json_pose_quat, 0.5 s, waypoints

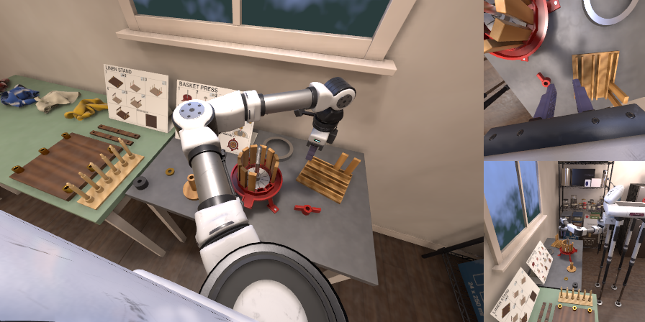R 723 -63 223, -1 0 -100, 99 -16 -1, 30. Base. Camera 242 25 693, 60 21 -77, 33 -94 0
{"arm": {"position": [0.723, -0.063, 0.223], "rotation": [0.005, -0.762, -0.648, 0.003], "gripper": 0.030}, "base": [0.000, 0.000, 0.000]}

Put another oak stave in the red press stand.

{"arm": {"position": [0.853, -0.210, 0.162], "rotation": [-0.001, -0.805, -0.594, -0.002]}}
